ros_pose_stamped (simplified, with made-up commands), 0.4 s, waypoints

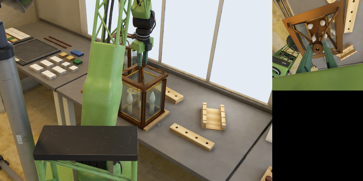R 623 -171 323, 0 0 -100, 75 -66 0, 31. Base. Camera -706 -120 1029, 84 -1 -54, -1 -100 2
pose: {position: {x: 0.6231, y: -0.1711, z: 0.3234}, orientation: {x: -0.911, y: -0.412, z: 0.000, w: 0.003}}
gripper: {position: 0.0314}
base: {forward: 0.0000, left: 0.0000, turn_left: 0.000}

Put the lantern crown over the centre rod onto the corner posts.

pose: {position: {x: 0.6225, y: -0.1706, z: 0.3149}, orientation: {x: -0.911, y: -0.412, z: -0.001, w: 0.003}}
gripper: {position: 0.0200}
base: {forward: 0.0000, left: 0.0001, turn_left: 0.000}
